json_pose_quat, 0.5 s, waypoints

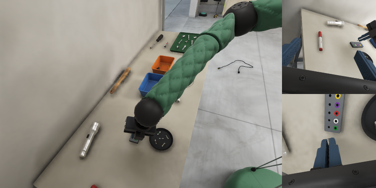R 866 184 85, 35 3 -94, -87 -36 -33, 3. L 681 510 185, 87 -39 -30, -34 -92 22, 110. Camera 679 400 634, 35 -59 -73, -90 -42 -10
{"right": {"position": [0.866, 0.184, 0.085], "rotation": [0.113, -0.813, 0.555, -0.136], "gripper": 0.003}, "left": {"position": [0.681, 0.510, 0.185], "rotation": [0.191, 0.804, -0.076, 0.558], "gripper": 0.110}}

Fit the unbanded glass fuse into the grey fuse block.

{"right": {"position": [0.872, 0.167, 0.081], "rotation": [0.097, -0.716, 0.689, -0.044], "gripper": 0.000}, "left": {"position": [0.681, 0.509, 0.184], "rotation": [0.191, 0.804, -0.076, 0.559]}}
